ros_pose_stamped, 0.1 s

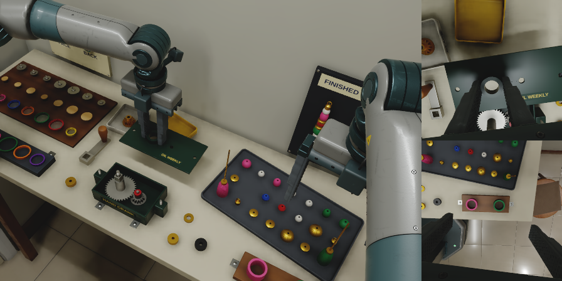R 523 -474 293, 0 0 -100, 0 -100 0, 128. L 609 -35 105, 0 0 -100, 11 -99 0, 35. Camera 136 -456 822, 57 31 -76, 55 -83 7
right_pose: {position: {x: 0.5227, y: -0.4744, z: 0.2927}, orientation: {x: -1.000, y: 0.000, z: 0.001, w: 0.000}}
right_gripper: {position: 0.1280}
left_pose: {position: {x: 0.6091, y: -0.0355, z: 0.1046}, orientation: {x: -0.998, y: -0.055, z: 0.001, w: 0.002}}
left_gripper: {position: 0.0355}

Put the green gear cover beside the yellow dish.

right_pose: {position: {x: 0.5230, y: -0.4744, z: 0.2924}, orientation: {x: -1.000, y: 0.000, z: 0.001, w: 0.000}}
left_pose: {position: {x: 0.6090, y: -0.0365, z: 0.0494}, orientation: {x: -0.998, y: -0.055, z: 0.001, w: 0.000}}
left_gripper: {position: 0.0004}
